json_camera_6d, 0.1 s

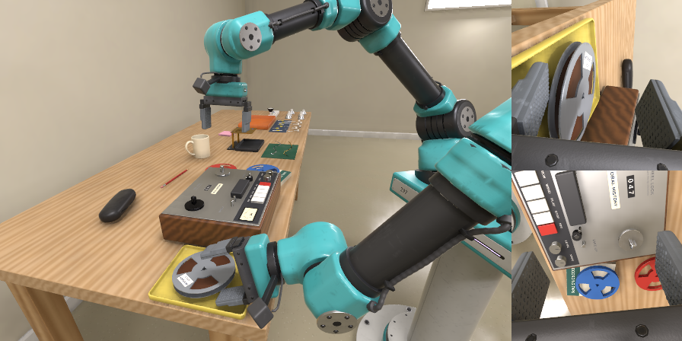R -76 -115 636, -4 94 33, -97 -11 21, 94. L -68 186 451, -94 27 22, -29 -95 -7, 77. Camera 413, -2 -91 -41
{"right": {"position": [-0.076, -0.115, 0.636], "rotation": [-0.234, 0.314, -0.920, -0.972, -0.114, 0.208], "gripper": 0.094}, "left": {"position": [-0.068, 0.186, 0.451], "rotation": [-0.195, 0.130, -0.972, -0.289, -0.955, -0.069], "gripper": 0.077}}

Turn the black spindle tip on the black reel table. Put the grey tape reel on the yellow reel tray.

{"right": {"position": [-0.076, -0.115, 0.636], "rotation": [-0.233, 0.314, -0.920, -0.972, -0.114, 0.207], "gripper": 0.094}, "left": {"position": [-0.063, 0.188, 0.446], "rotation": [-0.195, 0.130, -0.972, -0.288, -0.955, -0.070], "gripper": 0.077}}
